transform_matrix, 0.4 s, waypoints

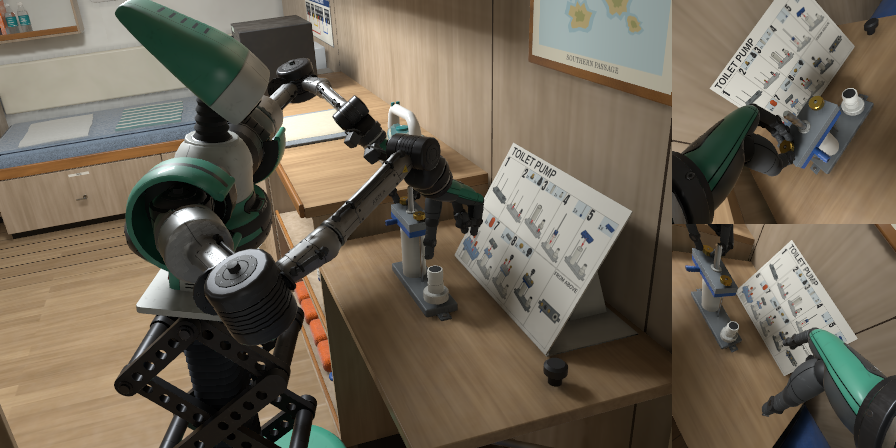R 490 -143 1043, 0 0 -100, 65 76 0, 96, tips 15 -11 123, 23 103 125, 6 106 126, -10 40 66, -22 39 59. L 409 176 989, 2 0 -100, -99 11 -1, 15, tips 14 -30 124, 24 -58 125, 7 -63 126, -10 -43 56, -22 -42 51. Base. Camera 434 -1132 1550, -13 90 -42, 99 9 -10
right matrix: -0.763 0.646 -0.002 0.490 0.646 0.763 -0.005 -0.143 -0.002 -0.005 -1.000 1.043; gripper: 0.096; thumb: 0.015 -0.011 0.123; index: 0.023 0.103 0.125; middle: 0.006 0.106 0.126; ring: -0.010 0.040 0.066; little: -0.022 0.039 0.059
left matrix: -0.113 -0.994 0.015 0.409 -0.994 0.113 0.004 0.176 -0.005 -0.015 -1.000 0.989; gripper: 0.015; thumb: 0.014 -0.030 0.124; index: 0.024 -0.058 0.125; middle: 0.007 -0.063 0.126; ring: -0.010 -0.043 0.056; little: -0.022 -0.042 0.051
base: 0.000 0.000 0.000

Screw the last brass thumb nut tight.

right matrix: -0.763 0.646 -0.002 0.486 0.646 0.763 -0.006 -0.132 -0.002 -0.006 -1.000 1.041; gripper: 0.065; thumb: 0.015 0.011 0.124; index: 0.023 0.086 0.125; middle: 0.006 0.087 0.125
left matrix: -0.111 -0.994 0.014 0.409 -0.994 0.111 0.004 0.179 -0.005 -0.014 -1.000 0.990; gripper: 0.019; thumb: 0.014 -0.028 0.124; index: 0.024 -0.061 0.125; middle: 0.007 -0.066 0.126; little: -0.021 -0.042 0.051
